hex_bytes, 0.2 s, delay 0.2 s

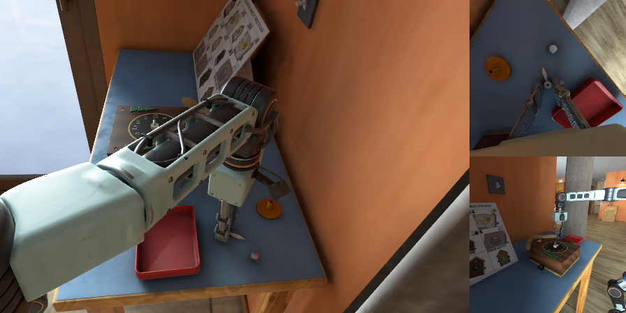R 50 519 379, 0 100 0, -37 0 -93, 24. Camera 540, 9 66 75, 99 -13 0

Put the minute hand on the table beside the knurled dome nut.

8008047B0800800800C84
